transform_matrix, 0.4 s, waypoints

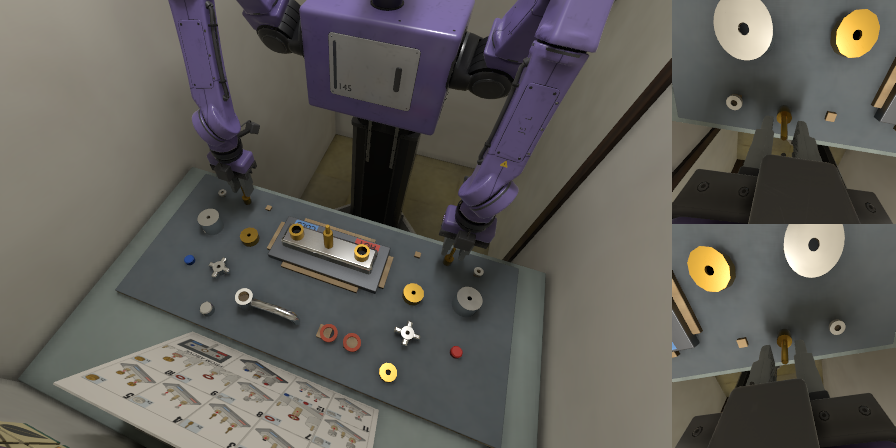R 379 -242 76, -1 0 -100, 2 -100 0, 26. L 361 291 75, 0 0 -100, 3 -100 0, 26. Base. Camera 798 199 744, -50 -22 -83, -38 92 -2
right matrix: 1.000 0.022 -0.006 0.379 0.022 -1.000 0.001 -0.242 -0.006 -0.001 -1.000 0.076; gripper: 0.026
left matrix: 1.000 0.030 0.002 0.361 0.030 -1.000 -0.002 0.291 0.002 0.002 -1.000 0.075; gripper: 0.026
base: 0.000 0.000 0.000

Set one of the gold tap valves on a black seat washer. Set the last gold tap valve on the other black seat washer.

right matrix: 1.000 0.022 -0.001 0.379 0.022 -1.000 -0.002 -0.242 -0.001 0.002 -1.000 0.070
left matrix: 1.000 0.029 0.002 0.361 0.029 -1.000 -0.002 0.290 0.002 0.002 -1.000 0.069
